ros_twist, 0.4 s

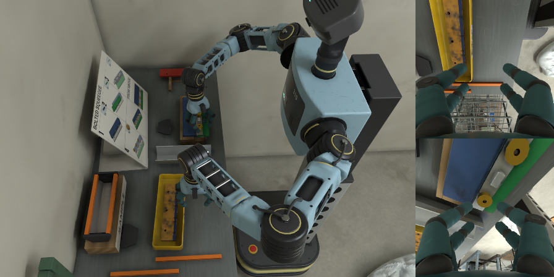R 395 -158 85, -12 22 -97, -87 -49 0, 35, tips 19 -26 131, 19 26 131, -19 26 131, -19 -26 131. L 424 217 175, 0 0 -100, -100 -1 0, 54, tips 19 35 131, 19 -35 131, -19 -35 130, -19 34 131. Base. Camera 412 704 1125, -3 -61 -80, -100 4 1

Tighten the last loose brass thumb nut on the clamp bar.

right_twist: {linear: {x: -0.006, y: -0.004, z: -0.041}, angular: {x: 0.00, y: 0.00, z: 0.48}}
right_gripper: {position: 0.035}
right_thumb: {thumb_x: 0.000, thumb_y: 0.000, thumb_z: 0.000}
right_index: {index_x: 0.000, index_y: 0.000, index_z: 0.000}
right_middle: {middle_x: 0.000, middle_y: 0.000, middle_z: 0.000}
right_ring: {ring_x: 0.000, ring_y: 0.000, ring_z: 0.000}
left_twist: {linear: {x: 0.000, y: 0.000, z: 0.000}, angular: {x: 0.00, y: 0.00, z: 0.00}}
left_gripper: {position: 0.054}
left_thumb: {thumb_x: 0.000, thumb_y: 0.000, thumb_z: 0.000}
left_index: {index_x: 0.000, index_y: 0.000, index_z: 0.000}
left_middle: {middle_x: 0.000, middle_y: 0.000, middle_z: 0.000}
left_ring: {ring_x: 0.000, ring_y: 0.000, ring_z: 0.000}
cmd_vel: {linear: {x: 0.000, y: 0.000}, angular: {z: 0.000}}
